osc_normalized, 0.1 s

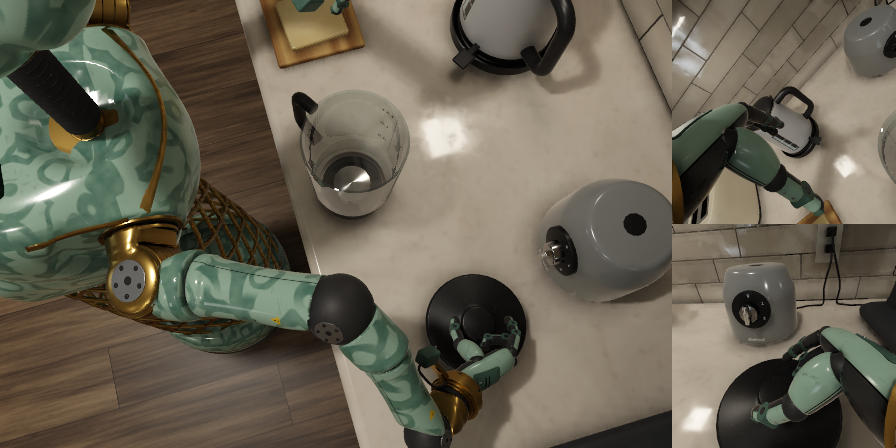R 468 -335 62, 21 71 -67, 96 -27 1, 42, tips 13 2 104, 13 77 105, 5 37 63. L 415 47 309, 0 0 -100, -100 0 0, 81, tips 13 10 103, 18 -89 104, 3 -89 105. Camera 255 -350 933, 6 23 -97, 96 -27 -1

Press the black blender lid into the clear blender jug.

[-0.002, -0.004, -0.009, 0.000, 0.000, 0.000, 0.00, 0.000, 0.020, 0.000, 0.000, -0.007, 0.002, 0.000, 0.000, 0.000, 0.000, 0.000, 0.000, 0.000, 0.000, 0.000, -1.00, 0.000, 0.000, 0.000, 0.000, 0.000, 0.000, 0.000, 0.000, 0.000]
